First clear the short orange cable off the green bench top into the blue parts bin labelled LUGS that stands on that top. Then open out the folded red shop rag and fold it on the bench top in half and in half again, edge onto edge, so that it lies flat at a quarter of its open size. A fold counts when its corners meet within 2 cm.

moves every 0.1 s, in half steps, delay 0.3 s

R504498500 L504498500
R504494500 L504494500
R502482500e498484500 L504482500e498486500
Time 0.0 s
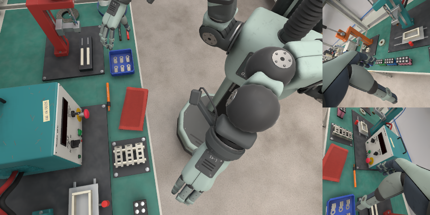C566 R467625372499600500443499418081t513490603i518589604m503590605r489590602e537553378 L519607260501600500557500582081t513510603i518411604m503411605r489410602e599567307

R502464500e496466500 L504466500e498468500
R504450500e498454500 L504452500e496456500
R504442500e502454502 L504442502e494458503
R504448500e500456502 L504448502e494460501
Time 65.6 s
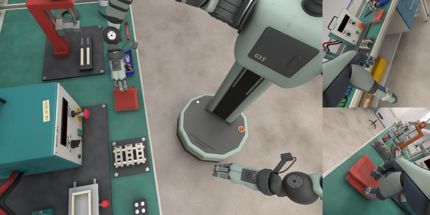C566 R465677356502599486515486402027t513519605i519559606m505560605r492534555e484575386 L563661265500600501594500466081t513510603i518411604m503411605r489410602e637565259

hold
R502498498
hold
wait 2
R502506504492500499500t500499500i500502500m500501500
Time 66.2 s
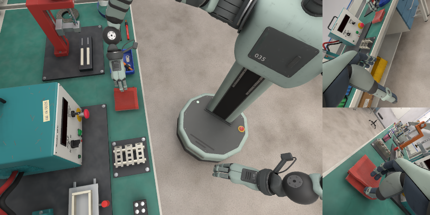C566 R465677356502599486515486402027t513519605i519559606m505560605r492534555e484575386 L563661265500600501594500466081t513510603i518411604m503411605r489410602e637565259

R501514510486500498500
R501524512484500498500
R501528508486500498500
R502526504
R502518502496500500500
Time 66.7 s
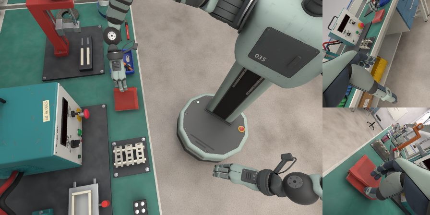C566 R465679357503598480515480403029t513519605i520560606m505560605r492534555e482581392 L563661265500600501594501466081t513510603i518411604m503411605r489410602e637565259

hold
hold
R502498500
hold
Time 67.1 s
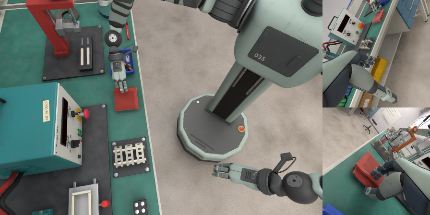C566 R465684357504597474515474405029t513519605i520560606m505560605r492534555e481587396 L563661265500600501594500466081t513510603i518411604m503411605r489410602e637565259

Rt500503500i500497500m500498500
R504498498t500506500i500494500m500495500
R504500497i500494500
R503500494t500505500i500493500m500495500
R503498492t500505500i500493500m500495500
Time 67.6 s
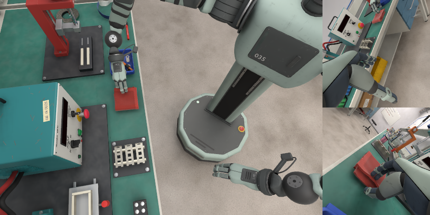C566 R465684357504597474515474405025t513521605i520558606m505559605r492534555e481587396 L563661265500600501594500466081t513510603i518411604m503411605r489410602e637565259

R505496493t500505500i500493499m500495500
R505496493t500505500i500493499m500495500
R505496495t500505500i500493500m500495500
R503496494t500505500i500495500m500495500
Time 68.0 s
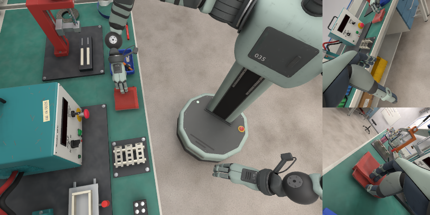C566 R465684355504597474515474405012t513527605i520550606m505552605r492534555e481587395 L563661265500600501594500466081t513510603i518411604m503411605r489410602e637565259

R503496494t500505500i500494499m500495500
R503494494t500506500i500493498m500495500
R505494495t500507499m500495500
R504494497t500507499m500494499
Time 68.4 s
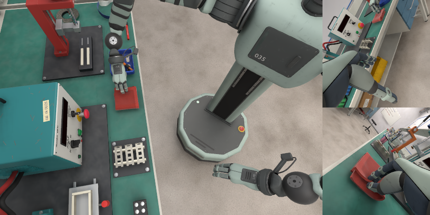C566 R465684354504597474515474405002t513531605i520545606m505546605r492534555e481586394 L563661265500600501594500466081t513510603i518411604m503411605r489410602e637565259

R502490496t500504498m500493499
R502486496t501513496i497495498m499495497
R503480492t503529488i495488495m498488493r500500498
R505476491t506542477i493482491m497483488
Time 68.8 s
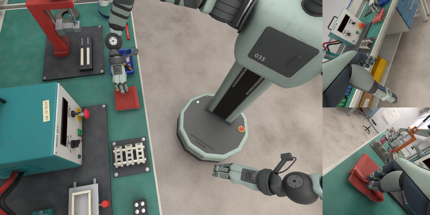C566 R465683353504597474515474405000t512531606i521542606m506543607r492534555e482585393 L563661265500600501594500466081t513510603i518411604m503411605r489410602e637565259

R505474491t507544473i492480489m497480486r500500497
R505478491
R503486494r500500498
R502494498i493483490r500500498
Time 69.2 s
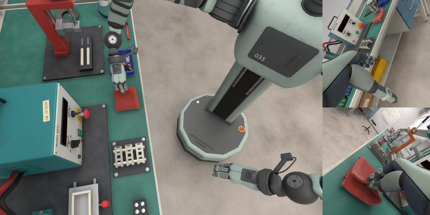C566 R465678351504597474515474405000t511533605i520539605m506544606r492534553e482581391 L563661265500600501594500466081t513510603i518411604m503411605r489410602e637565259

Rr500500498
Rr500500498
R504496500t508543474r500500498
R505488493r500501498
R506480485
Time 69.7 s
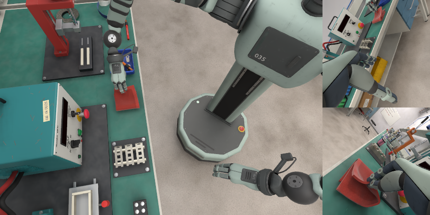C566 R465677351504597474515474405000t511534605i520539604m506544606r492534550e483580391 L563661265500600501594500466081t513510603i518411604m503411605r489410602e637565259

R507478477r500501499
R507478473r500501499
R507482473
R507490479r500501499
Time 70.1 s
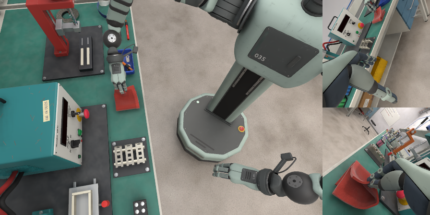C566 R466674348504597474515474405000t511535605i520539605m506545606r492535548e483577389 L563661265500600501594500466081t513510603i518411604m503411605r489410602e637565259

R505494489500498500500
hold
hold
hold
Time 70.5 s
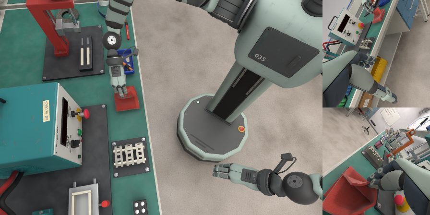C566 R467672343504597475515474405000t511535605i520539605m506545606r492536547e484575386 L563661265500600501594501466081t513510603i518411604m503411605r489410602e637565259

hold
R501510510496502500500
R500522520492502499500
R499530528492502499500
R497532526492500499500
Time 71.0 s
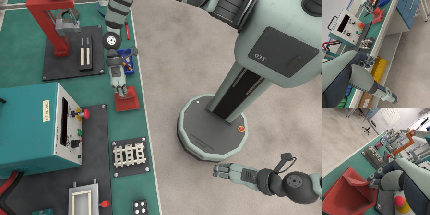C566 R467672344504596474515473405000t511535605i520539605m506545606r492536547e484576387 L563661265500600501594501466081t513510603i518411604m503411605r489410602e637565259

R500528520492500499500
R500524514494500501500
R501512508
hold
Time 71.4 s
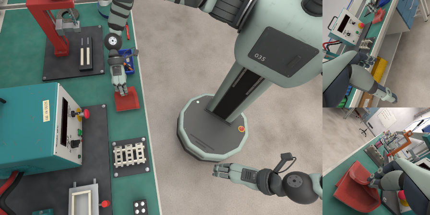C566 R466680349505594467515467407000t511535605i520539605m506545606r492536547e482585393 L563661265500600501594500466081t513510603i518411604m503411605r489410602e637565259

hold
Rt507541474m497479486
Rt505530484i496490495m498486491r500500502
R502498502t502506496i500506500m499502497r500498505
Rt501487499i501516501m499512499r500498507
Rt501484499i499515500m499514499r500499505
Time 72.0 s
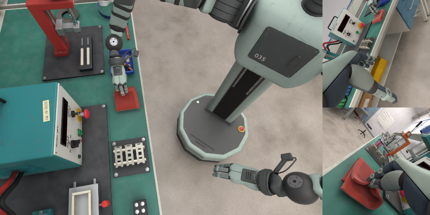C566 R466681349505594467515466407000t512535605i520539605m506545606r492536547e481587395 L563661265500600501594501466081t513510603i518411604m503411605r489410602e637565259

Rt501481499i498517499m500513500r500500504
Rt500491500i499509500m500505500r500500502
Rt500498500i500504500
hold
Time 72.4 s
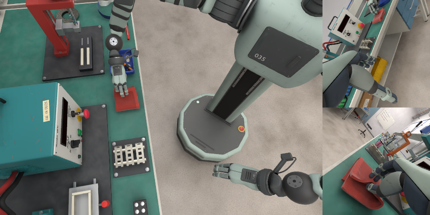C566 R466681350505594467515466407026t513520604i520557605m505559605r492534555e481587395 L563661265500600501594500466081t513510603i518411604m503411605r489410602e637565259

R502498502
R501498506
R501498512
R500498514
R500498518
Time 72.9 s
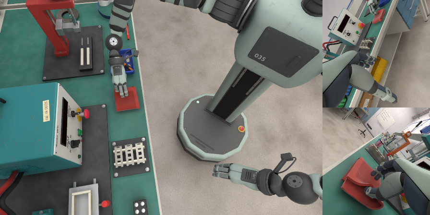C566 R466681350505594467515466407027t513520604i520559605m505559605r492534555e481587395 L563661265500600501594500466081t513510603i518411604m503411605r489410602e637565259

R500498520
R499498524
R499498524
R499498524
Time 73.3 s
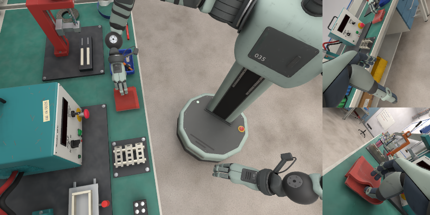C566 R465681354505594467515466407027t513520604i520559605m505559605r492534555e482588397 L563661265500600501594500466081t513510603i518411604m503411605r489410602e637565259

R500498518
R501498510
hold
hold
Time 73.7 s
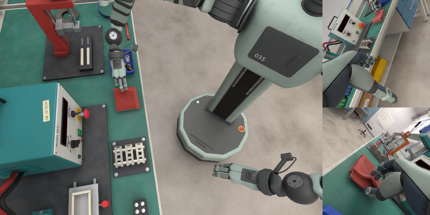C566 R464681358505594467515466407027t513520604i520559605m505559605r492534555e482588400 L563661265500600501594500466081t513510603i518411604m503411605r489410602e637565259

hold
R504500500
R504504500
R504506500498500498500
R504506500
R504506500
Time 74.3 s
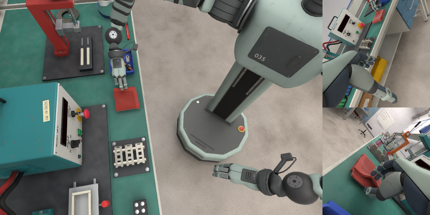C566 R464681358505594467515466407027t513520604i520559605m505559605r492534555e482589400 L563661265500600501594501466081t513510603i518411604m503411605r489410602e637565259

R504506500
R504506500
R502508500
R502508500
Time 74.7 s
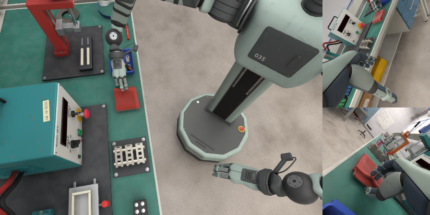C566 R465683358506594466515465407027t513520604i520559605m505559605r492534555e482591401 L563661265500600501594500466081t513510603i518411604m503411605r489410602e637565259

R502508500
R502508500
R504510500
R502498500
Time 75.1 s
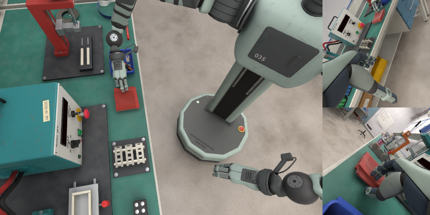C566 R465685358506594466515465407027t513520604i520559605m505559605r492534555e482593402 L563661265500600501594500466081t513510603i518411604m503411605r489410602e637565259

R502496500t500499501i500499501m500499501
hold
hold
hold
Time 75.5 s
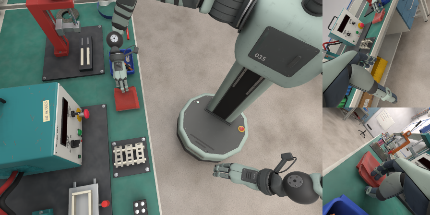C566 R465686358506594466515466407026t512521604i520559605m505559605r492534555e482593402 L563661265500600501594501466081t513510603i518411604m503411605r489410602e637565259

hold
Rt500501500i500498500m500498500
R504502500t500504500i500494500m500495500
R504504498t500506500i500493500m500494500
R504504498i500493500m500494500
R502504496t500505500i500492499m500494499
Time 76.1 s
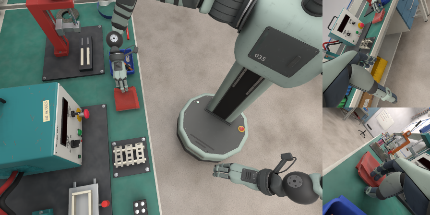C566 R465686358506594466515465407025t513521605i520558606m505558606r492534555e482593402 L563661265500600501594500466081t513510603i518411604m503411605r489410602e637565259

R502502496t500505500i500492499m500494499
R502502496t500505500i500492499m500494499
R502502496t500505500i499493499m500495500
R504500497t500505500i499493499m500495500
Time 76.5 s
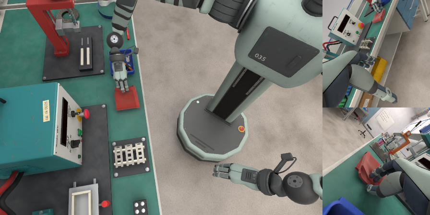C566 R465686357506594465515465408010t513528605i521550606m505550605r492534555e482594401 L563661265500600501594501466081t513510603i518411604m503411605r489410602e637565259

R504500497t500506500i499493499m500495500
R504498497t500506500i499493499m500495500
R504496497t501508499i499494498m500494500
R504490497t501509498m500494499
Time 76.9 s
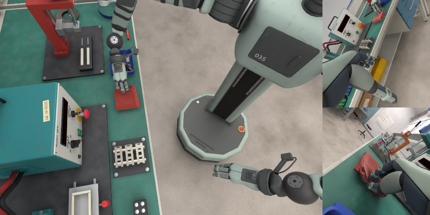C566 R465686356506594465515465407002t512531605i521545606m505546605r492534555e482593401 L563661265500600501594501466081t513510603i518411604m503411605r489410602e637565259

R503484492t501513496i499497499m499495497
R503476488t503526489i496491496m498489492r500500498
R505474489t506536479i494484492m498484489
R505476491t506538475i494480489m497483488r500500497
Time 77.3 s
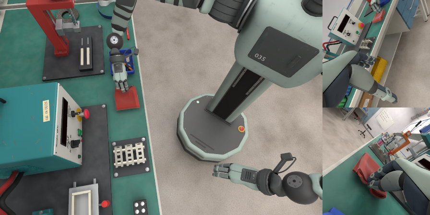C566 R465684355506594466515465407000t512535605i520540605m506542607r492534555e482591399 L563661265500600501594500466081t513510603i518411604m503411605r489410602e637565259

R505484495
Rr500500498
Ri494484490r500500498
Ri494484491m498484489r500500498
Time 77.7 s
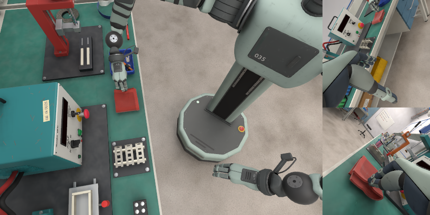C566 R466680353506594466515466407000t512540604i519538604m505540604r492534553e482587397 L563661265500600501594500466081t513510603i518411604m503411605r489410602e637565259

Ri494485491r500500498
Rr500500498
Rt501497500i501505501m500502501r500501500
Rr500500503
Rt502509496i499498499m500496498
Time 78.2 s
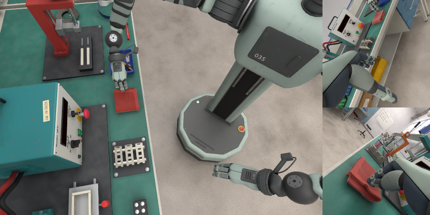C566 R466680353506594466515466407000t512540604i519537604m505540604r492534550e482587397 L563661265500600501594500466081t513510603i518411604m503411605r489410602e637565259

Rt504523487i496489495m499488493r500501498
Rt504524486m498488493r500501497
Rt502511493i499497498m499497497r500500499
Rt500490499i501510501m499510500r500499504
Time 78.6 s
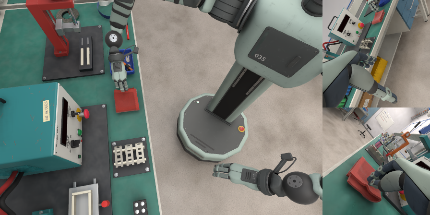C566 R466680353506594466515466407000t513541603i520540605m505541605r492534551e482587397 L563661265500600501594500466081t513510603i518411604m503411605r489410602e637565259

Rt499478501i502518502m499517502r500499505
Rt499477502i502518502m499517502r500500505
Rt499483502i500512501m500512502r500500503
Rt500493501m500505500
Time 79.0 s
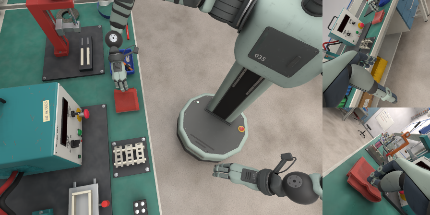C566 R466680353506594466515466407000t513535602i521548605m505548604r492534553e482587397 L563661265500600501594500466081t513510603i518411604m503411605r489410602e637565259

hold
Ri499500499
Rt500501500
hold
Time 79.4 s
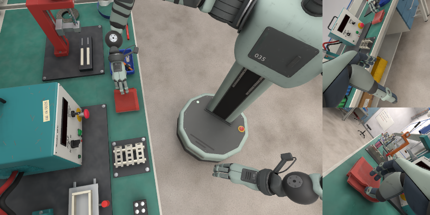C566 R466680353506594466515466407028t512519604i521559606m505560606r492534555e482587397 L563661265500600501594500466081t513510603i518411604m503411605r489410602e637565259

Ri499500500m501499500
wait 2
R504498502502500500500
R509500507508500503500
R515500512516500504500
R517500512518500504500
R513500512514500502500
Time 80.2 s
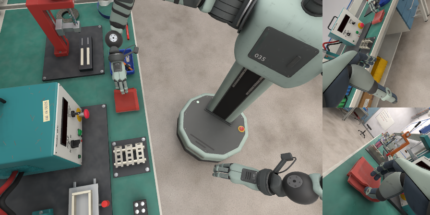C566 R466680354505595469515469406027t512519604i520559606m506559606r492534555e482586396 L563661265500600501594500466081t513510603i518411604m503411605r489410602e637565259

R507500507508500501500
hold
hold
hold
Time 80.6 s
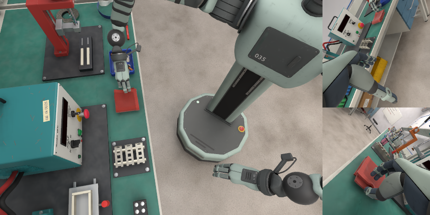C566 R468680356504597478515477404027t512519604i520559606m506559606r492534555e482581391 L563661265500600501594501466081t513510603i518411604m503411605r489410602e637565259

R504500500
R504502500
R504506502
R502508502
R502508500
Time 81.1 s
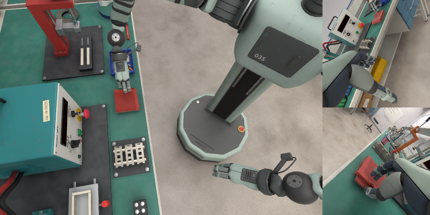C566 R468681356504597478515477404027t512519604i520559606m506559606r492534555e482581391 L563661265500600501594500466081t513510603i518411604m503411605r489410602e637565259

R502508500
R502506500
R504508500
R504508500
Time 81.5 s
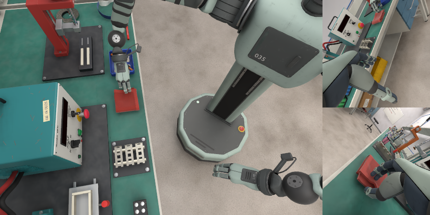C566 R468683356504597478515477404027t512519604i520559606m506559606r492534555e482583391 L563661265500600501594500466081t513510603i518411604m503411605r489410602e637565259

R502508502
R502508502
R502510500
R502510500m500500499
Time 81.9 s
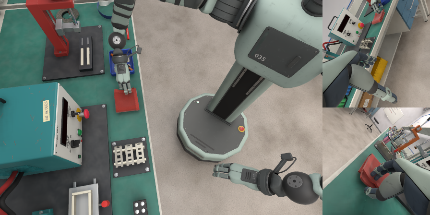C566 R468685356504597478515477404027t512519604i520559606m506559606r492534555e481585392 L563661265500600501594501466081t513510603i518411604m503411605r489410602e637565259

R502498500
Ri500499500
Rm499499500
hold
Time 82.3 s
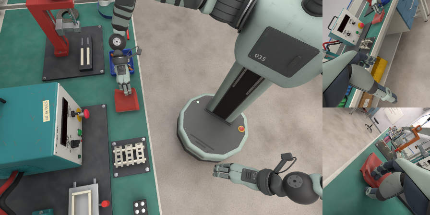C566 R468686356504597477515477404027t512519604i520559606m506559605r492534555e481586392 L563661265500600501594501466081t513510603i518411604m503411605r489410602e637565259

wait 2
Ri500500499
Ri500498499
Rt500503501i500495500m500496501
R504500500i500496500m500496500
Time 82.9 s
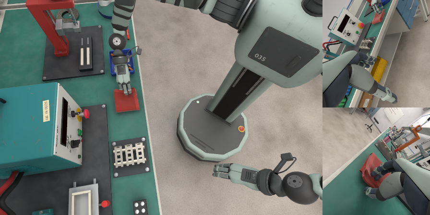C566 R468686356504597478515477404026t512520604i520558605m505558605r492534555e481586392 L563661265500600501594500466081t513510603i518411604m503411605r489410602e637565259

R504502498t500504500i500496500m500495500
Rt500505500i500495500m500495500
R502502498t500505500m500495500
R502502498t500504500i500496500m500495500
R502502498t500505500i500495500m500495500
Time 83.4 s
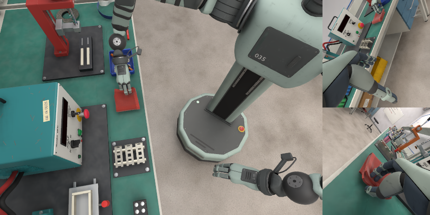C566 R468686356504597477515477404018t513523605i520554605m505554605r492534555e481586392 L563661265500600501594501466081t513510603i518411604m503411605r489410602e637565259

Rt500505500i500495500m500495500
R504500500t500505500i500495500m500495500
R504498498t500505500i500494500m500494500
R502498498t500506499i500493499m500494499
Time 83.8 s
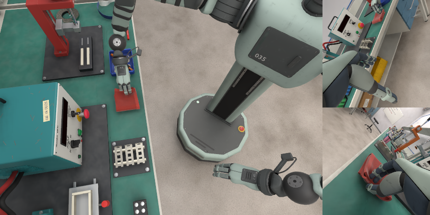C566 R469686355504597477515477404008t513529605i520549606m505550606r492534555e481586391 L563661265500600501594501466081t513510603i518411604m503411605r489410602e637565259

R502496498t500507499i500493499m500493499
R504494498i500493498m500493499
R504490498t501507498i499494498m500496498
R503482494t503524491i496489496m499488494r500500498
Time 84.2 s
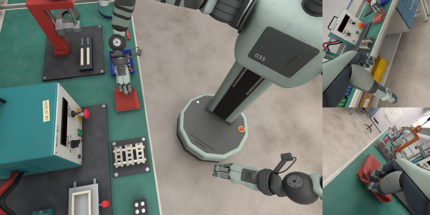C566 R469685354504597477515477404003t512530605i521545606m505546606r492534555e481585391 L563661265500600501594500466081t513510603i518411604m503411605r489410602e637565259

R503476490t505538480i494483492m498482488
R505474489t507543474i492479489m497479486r500500497
R505476489m496479486
R505486495m497478486r500500498
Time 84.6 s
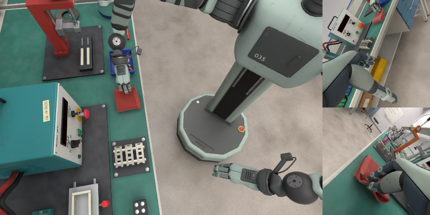C566 R469682353504597478515478404000t512531606i520542606m507545607r492534554e482582389 L563661265500600501594500466081t513510603i518411604m503411605r489410602e637565259

R502494498r500500498
Rr500500498
Rr500500498
Rr500500498
